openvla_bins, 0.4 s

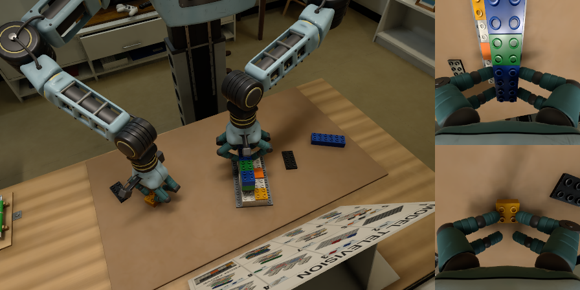R -161 130 777, 5 66 75, -86 -36 37, 20, tips 19 -18 110, 19 19 110, -19 15 109, -19 -16 109. L 70 31 768, 8 66 75, -100 8 4, 27, tips 19 20 107, 19 -23 108, -19 -23 108, -19 21 107. Base. Camera 682, -5 -66 -75

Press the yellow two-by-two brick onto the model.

127 129 129 128 128 128 11 128 130 126 128 124 125 128 124 125 128 132 125 128 121 120 128 128 127 84 128 132 131 128 125 132 128 125 132 128 132 131 128 128 128
